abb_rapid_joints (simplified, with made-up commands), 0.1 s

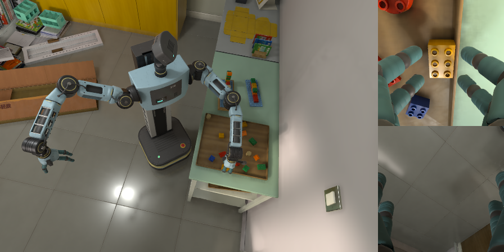R joints 32 131 -58 84 -54 79 50, 216 -672 228, 0 0 -100, 0 100 0, 112, tips 19 -66 131, 19 66 131, -19 66 131, -19 -66 131. L joints 85 22 -99 54 -87 79 -8, 601 171 45, 0 0 -100, 76 -65 0, 40, tips 18 28 131, 19 -28 131, -19 -28 131, -19 28 131. Torso joints 641. Base. Camera 844 -306 1358, -40 27 -88, 47 88 5
T_ROB_R: MoveAbsJ [32.3,130.6,-57.7,83.8,-54.1,78.7,50.1], v10, fine, tool0;
T_ROB_R: g_MoveTo 111.7;
T_ROB_R: Set_thumb [18.6,-65.8,131.2];
T_ROB_R: Set_index [18.6,65.7,131.2];
T_ROB_R: Set_middle [-18.6,65.7,131.2];
T_ROB_R: Set_ring [-18.6,-65.7,131.2];
T_ROB_L: MoveAbsJ [85.3,21.7,-98.9,54.4,-87.0,78.6,-7.8], v10, fine, tool0;
T_ROB_L: g_MoveTo 39.7;
T_ROB_L: Set_thumb [18.3,28.3,130.9];
T_ROB_L: Set_index [18.6,-27.6,130.9];
T_ROB_L: Set_middle [-18.6,-27.7,131.0];
T_ROB_L: Set_ring [-18.6,28.0,131.0];
Set_torso [641.3];
Set_base [0.0,0.0,0.0];

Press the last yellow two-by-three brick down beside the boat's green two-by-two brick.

T_ROB_R: MoveAbsJ [32.4,130.7,-57.7,83.9,-54.1,78.7,50.1], v10, fine, tool0;
T_ROB_L: MoveAbsJ [84.6,24.8,-99.7,59.4,-88.1,77.1,-6.0], v200, fine, tool0;
T_ROB_L: g_MoveTo 40.0;
T_ROB_L: Set_thumb [18.3,27.8,130.5];
T_ROB_L: Set_index [18.6,-27.4,131.1];
T_ROB_L: Set_middle [-18.6,-27.8,131.0];
T_ROB_L: Set_ring [-18.6,27.8,131.0];
Set_base [-0.2,0.1,0.0];
